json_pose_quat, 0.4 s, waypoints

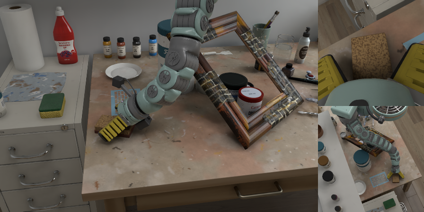R 414 437 19, 71 31 -63, 40 -92 0, 87. Camera -86 889 515, 49 -67 -55, -80 -59 0
{"arm": {"position": [0.414, 0.437, 0.019], "rotation": [0.088, -0.884, -0.183, -0.421], "gripper": 0.087}}

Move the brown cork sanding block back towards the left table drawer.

{"arm": {"position": [0.414, 0.438, 0.065]}}
